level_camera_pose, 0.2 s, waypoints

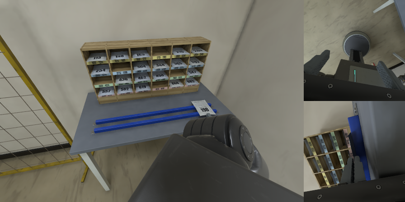R 385 611 598, -15 0 99, 0 100 0, 3. L -274 112 -47, 0 100 0, 55 0 83, 110. Base. Head -57 39. Camera 1401, 0 63 78, 100 0 0
R596653399485500599500600500003 L431528238500600500555500583110 B500500500 E500500

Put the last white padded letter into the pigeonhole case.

R596645399485500599500600500000 E501500
